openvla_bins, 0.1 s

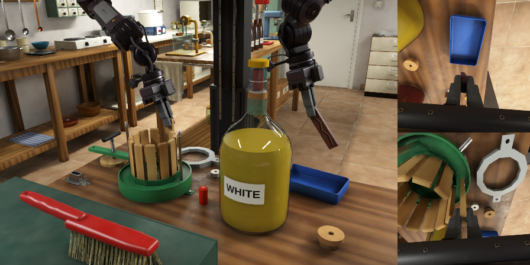R -90 -32 1044, 32 93 18, 47 -32 82, 9. L 301 -57 920, 27 95 17, 59 -30 75, 9. Base. Camera 511, -3 -93 -36

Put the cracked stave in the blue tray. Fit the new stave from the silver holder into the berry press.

127 129 128 128 128 128 1 128 128 128 128 128 128 1 128 128 128
